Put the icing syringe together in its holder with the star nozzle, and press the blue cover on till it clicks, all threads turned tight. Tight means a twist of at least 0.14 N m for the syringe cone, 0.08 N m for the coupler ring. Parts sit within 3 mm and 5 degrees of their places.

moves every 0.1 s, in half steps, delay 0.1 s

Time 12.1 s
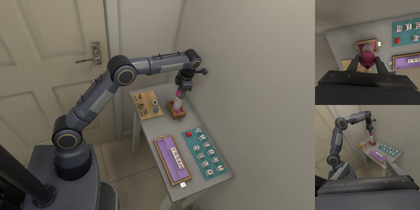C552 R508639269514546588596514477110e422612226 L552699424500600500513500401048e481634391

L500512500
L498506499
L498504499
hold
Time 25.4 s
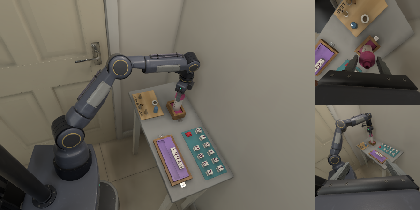C552 R508639269514546588596514477110e422612226 L552703424500600500527500596056e476640404

L498498499500382500500
L498498499500382500500
L498498499500384500500
L498498499500380500500
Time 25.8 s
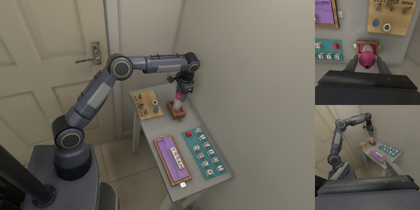C552 R508639269514546588596514477110e422612226 L552703424500600500447500585056e478638401

L497498501500384500500e503496492
L497498501500382500500
L498498499500384500500
L498498499501384498500
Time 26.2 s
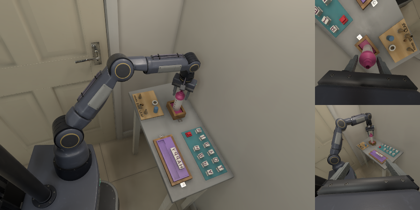C552 R508639269514546588596514477110e422612226 L552703424500600500402500518056e479637398

L498496499501384498500
L497498498500384500500
L498498499500382500500
L498500499500386500500
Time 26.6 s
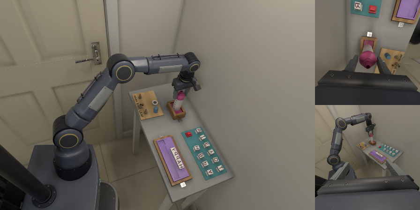C552 R508639269514546588596514477110e422612226 L552703424500600500420500440056e480635395

L497498501500400500500e505502493
L498498499500420500500
L497498501500452500500
hold
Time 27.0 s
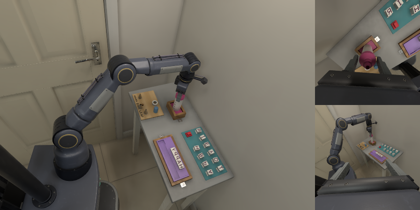C552 R508639269514546588596514477110e422612226 L552703424500600500473500404056e480635393

hold
L498498499500500500488
hold
hold
hold
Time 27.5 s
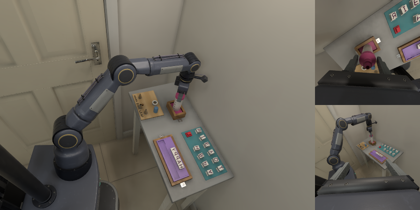C552 R508639269514546588596514477110e422612226 L552702424500600500476500403056e481635393

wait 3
L498498499500500500496
hold
hold
L497498501500528500500
L497498501500560500500
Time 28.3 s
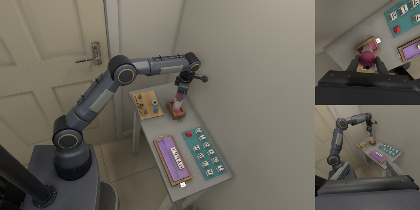C552 R508639269514546588596514477110e422612226 L552702424499600500470500405048e481635394

L497498501500586500500
L498498499500600500500
L498498499500608500500
L498498499500610500500
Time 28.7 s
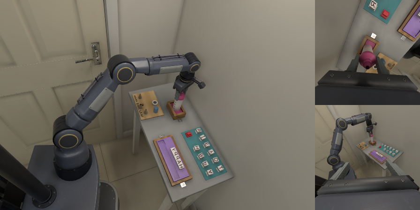C552 R508639269514546588596514477110e422612226 L552703424499600500417500444048e480636396

L498500499498608499500
L498498499500610500500
L498498499500610500500
L498500499500610500500e494508520
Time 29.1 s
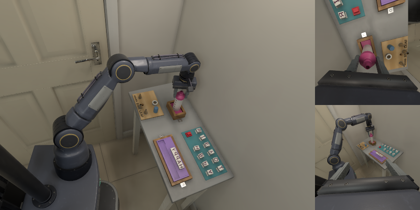C552 R508639269514546588596514477110e422612226 L552703424500600500402500518048e478637398

L497500501500610500500
L497500501500610500500
L498498499500612500500
L498498499500610500500
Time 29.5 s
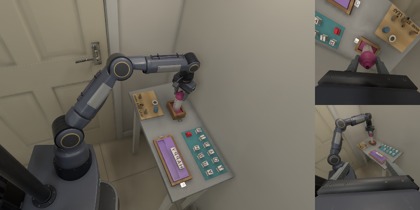C552 R508639269514546588596514477110e422612226 L552703424500600500443500582048e477638401

L498498499500608500500
L498498499500610500500
L498500499500612500500
L497500501500610500500
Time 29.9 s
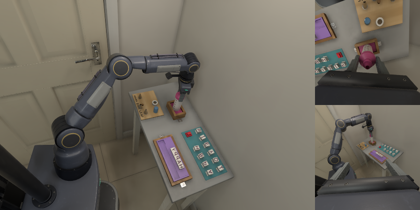C552 R508639269514546588596514477110e422612226 L552703424500600500516500599048e477640403

L498500499500610500500
L498500499500610500500e497514515
L498500499500608500500
L498500499500610500500
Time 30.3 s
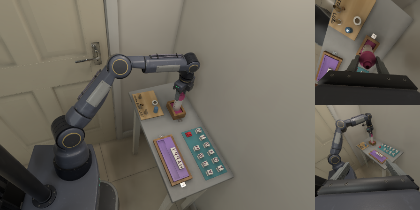C552 R508639269514546588596514477110e422612226 L552703424500600500580500560048e476642406

L498500499500612500500
L498500499500610500500
L498500499500600500500
L498498499500592500500
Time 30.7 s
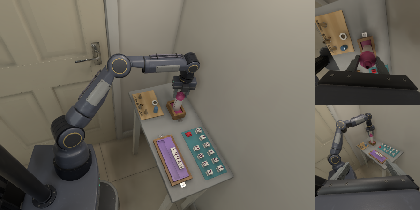C552 R508639269514546588596514477110e422612226 L552703424500600500599500488048e476643408

L498498499500580500500
L498500499500574500505
L498500499498562499500e498512511
L498500499500550500500
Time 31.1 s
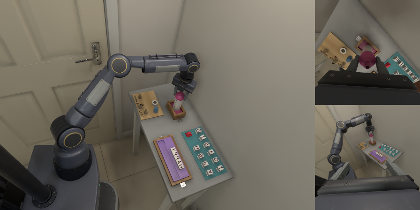C552 R508639269514546588596514477110e422612226 L552703424500600500581500442049e475645409

L499500502500530500500
hold
hold
hold
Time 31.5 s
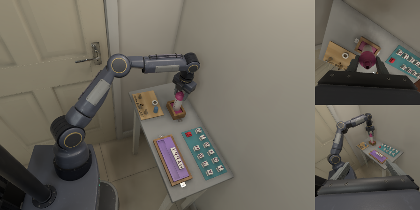C552 R508639269514546588596514477110e422612226 L552703424500600500573500432048e475645410

hold
L498498499501502498510
hold
hold
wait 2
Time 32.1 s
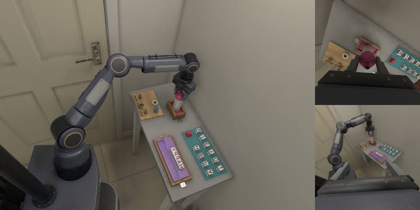C552 R508639269514546588596514477110e422612226 L552703424500600500573500431058e475645410

hold
L498498499500500500500
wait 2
L498488499500494500500
L496476499500486500500
L494458498500474500500
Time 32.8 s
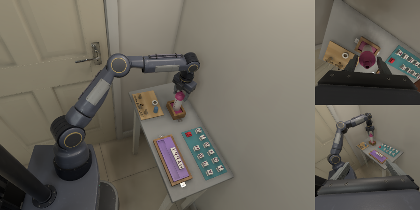C552 R508639269514546588596514477110e422612226 L552701424500600500576500434058e475645409

L488448499501460498500
L478448500502444497500
L464458499503430495496
L450476499503420492500
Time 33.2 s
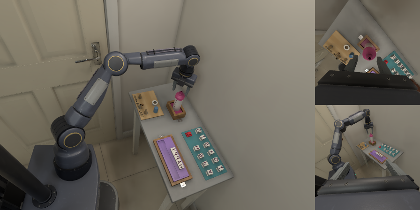C552 R508639269514546588596514477110e422612226 L548692424502600502594499466058e471638407

L438490498504414488493
L435504499504412488500
L438512498502412487500
L441524498500408486500
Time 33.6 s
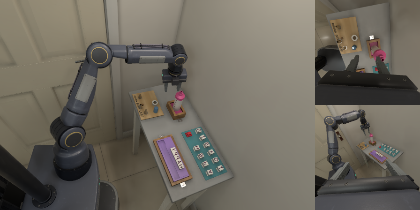C552 R508639269514546588596514477110e422612226 L536692424508599507596491527051e455627404

L441530498500410483495e438462477
L442536499498410482500
L444536500496412481500
L445538499495412479500
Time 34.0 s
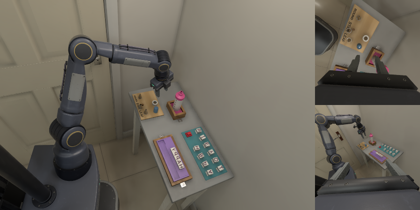C552 R508639269514546588596514477110e422612226 L525699424514598513560481578046e443619399

L445540499493410478495
L445538499491412477500
L445538499491414474500
L445538499491414474500
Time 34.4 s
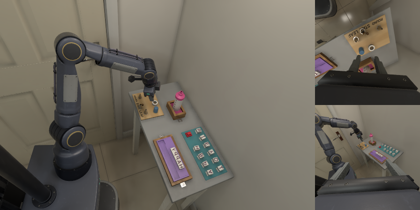C552 R508639269514546588596514477110e422612226 L514708424520596519500481598041e436615392

L445538499489416473495
L450538499488422475500
L454538500487428476500
L466534501491446482500
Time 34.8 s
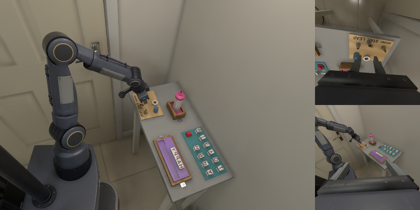C552 R508639269514546588596514477110e422612226 L504716424525594524445493583036e431612388

L476532500493464485500
L487522498496482492500
L494514498
L498504499500498500500
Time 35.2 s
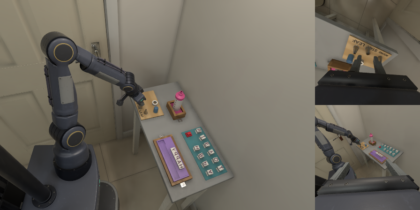C552 R508639269514546588596514477110e422612226 L500721424527593526431500573036e431612388

hold
hold
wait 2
L500508500
L501518503500500500495
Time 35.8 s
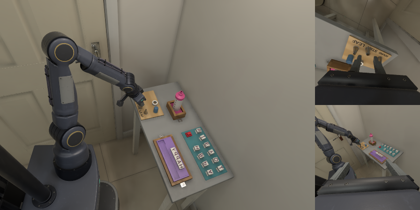C552 R508639268514546588596514477110e422612226 L500721424527593526431500572036e432613389

L504530505
L505536506
L504538505
L502532504
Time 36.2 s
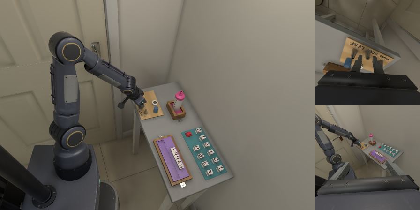C552 R508639269514546588596514477110e422612226 L501729425527593526431500572031e437615393

L499522502
L500510500
L498502499
hold
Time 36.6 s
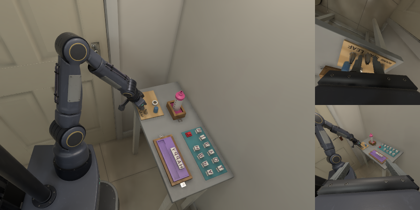C552 R508639269514546588596514477110e422612226 L502732425527593526431500572031e439616395

hold
L498498499500500500484
hold
hold
L500500500
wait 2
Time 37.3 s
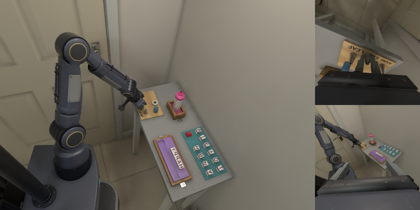C552 R508639269514546588596514477110e422612226 L502732425527593526431500572018e439616395

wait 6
L500492500
L500480500
L504460501500502500500
L513442499
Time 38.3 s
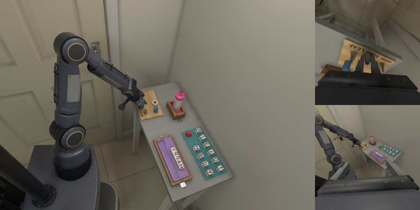C552 R508639269514546588596514477110e422612226 L502728425527593526431500572018e437615393

L529428500500504500500
L544422499500508500500
L559418499500510500500
L567422498500512500500
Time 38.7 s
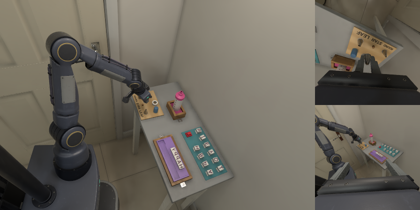C552 R508639269514546588596514477110e422612226 L510713425528593524435500576018e434613390

L574420498500512500500
L576420499500512500500
L573424499501512498500e524512521
L576424499501512498500
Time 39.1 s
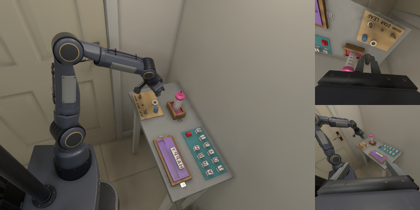C552 R508639269514546588596514477110e422612226 L526697425530593522442500581018e438615393

L578436500501510498500
L583448496500512500500
L584466497500512500500
L576484499501510498500
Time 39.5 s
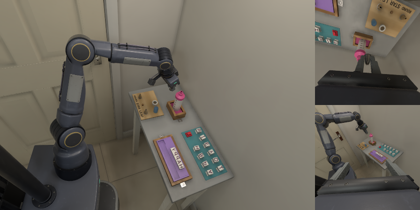C552 R508639269515546588596514477110e422612226 L543686424531593519448500586018e448620398

L559498499
L540504498501504498500
L520504499
L507502500
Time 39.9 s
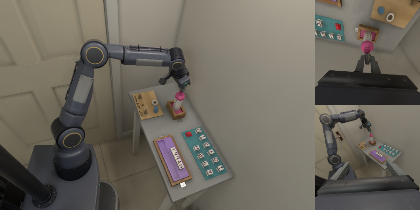C552 R508639269514546588596514477110e422612226 L552686424532593518451500587018e456624400

hold
hold
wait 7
L497502498
L497506498
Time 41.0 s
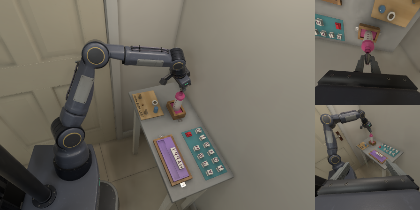C552 R508639269514546588596514477110e422612226 L553687424533593518451500587018e457624400

L496512499
L496516499
L497518501
L498516499
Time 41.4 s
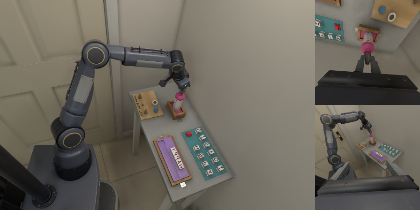C552 R508639269514546588596514477110e422612226 L552690424533593518451500587018e457624400

L498512499
hold
L497500501
hold
hold
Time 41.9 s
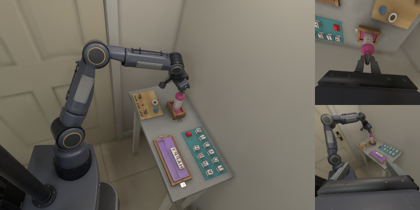C552 R508639269514546588596514477110e422612226 L552692424533593518451500587018e457624400

L498500499
hold
hold
L498500499500500500513
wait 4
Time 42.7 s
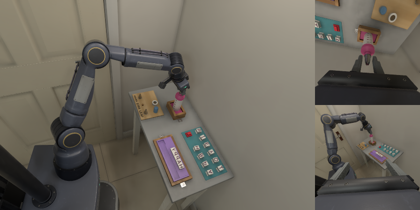C552 R508639269514546588596514477110e422612226 L552692424533593518451500587031e457624400

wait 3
L497488501
L494478501498498499500
L488466504496490499500
L477466506490480500503
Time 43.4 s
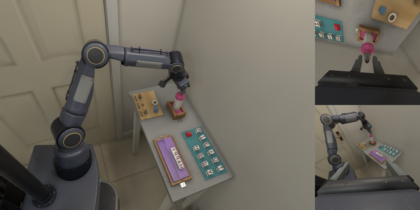C552 R508639269514546588596514477110e422612226 L551689424532593518449501586031e456624400

L460478512483462503500
L447498517478446504506
L440526520472430505500
L441552518472424505503
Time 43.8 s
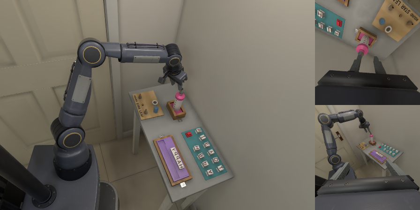C552 R508639269514546588596514477110e422612226 L542688427525596514422511562037e453622399

L444572517473418508500
L447578514474416509503e505512513
L447582514476414510500e510516517
L447582514479414512503e513516516
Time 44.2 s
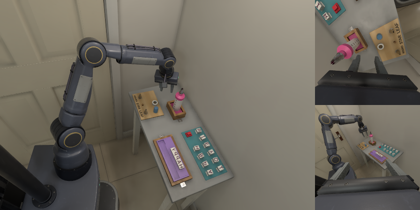C552 R508639269514546588596514477110e422612226 L531704431512599507401512506043e453624401

L453576511485422511500
L459572510489430512500
L467560509493446510500
L477548506494464508500
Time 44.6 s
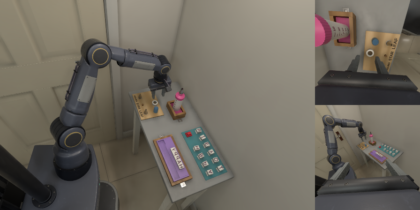C552 R508639269514546588596514477110e422612226 L523719433502600501410502457046e457627404

L488530504498482503500
L494516501499492502500
hold
hold
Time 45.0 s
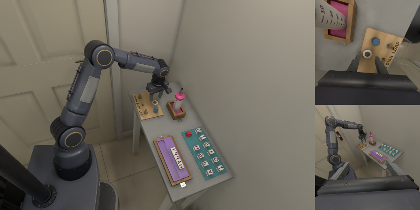C552 R508639269514546588596514477110e422612226 L522723434499600500414499449046e459628405

hold
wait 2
L498506499
L499516497500500500496
L499530497
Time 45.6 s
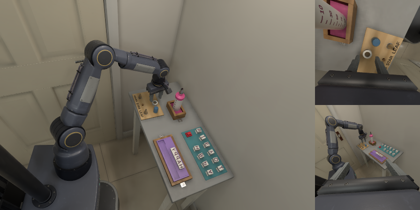C552 R508639269514546588596514477110e422612226 L522725434499600500414499450046e459629405

L500536500
L498538499
L498530499
L498518499
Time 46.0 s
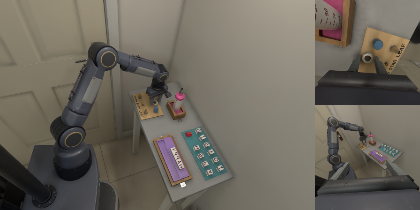C552 R508639269514546588596514477110e422612226 L522732434499600500414499450042e462631406

L498510499
hold
hold
hold
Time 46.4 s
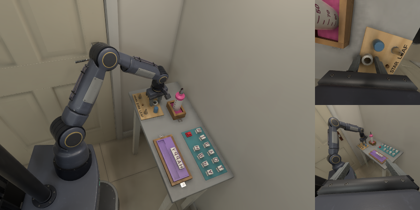C552 R508639269514546588596514477110e422612226 L522734434499600500414499450042e462632407

L500498500501500498485
hold
L498498499
hold
hold
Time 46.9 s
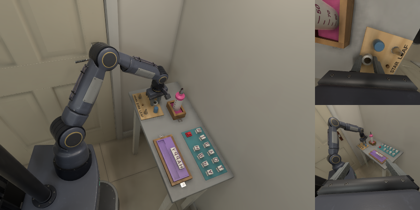C552 R508639269514546588596514477110e422612226 L522734434500600500414500450032e462632407

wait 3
L498488499
L498474499
L504452498500494500500
L508434496500486500500
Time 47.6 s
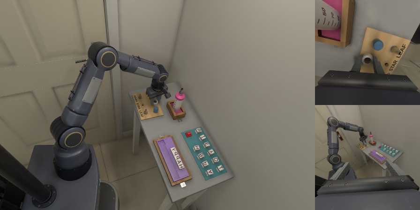C552 R508639269514546588596514477110e422612226 L522729433500600500414500448032e461630405

L516414494500472500500
L523402491500460500500e494484481
L532394488500448500500e501488481
L536394486500442500500
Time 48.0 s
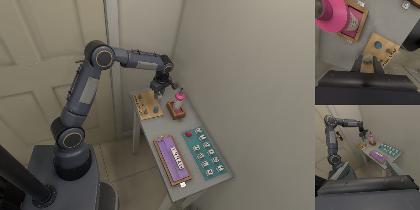C552 R508639269515546588596514477110e422612226 L527710432500600500430500428032e459626401

L539392486500438500500
L542396485500436500500
L547408484500438500500
L554422481500438500500
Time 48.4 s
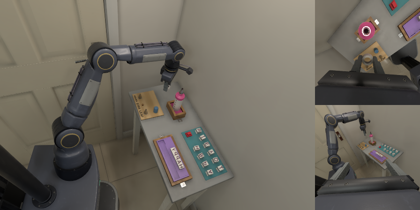C552 R508639269515546588596514477110e422612226 L536689429500600500468500405032e465626397

L564444478500442500500
L564472478500448500500
L557492481500460500500
L542504485500472500500
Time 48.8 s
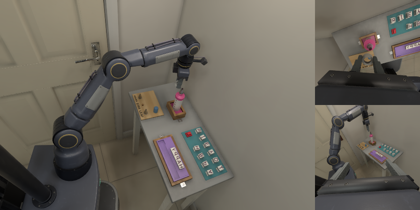C552 R508639269515546588596514477110e422612226 L549682425500600500504500400032e478633393

L522508493500486500500
L507506497
L500502500501498498500
hold
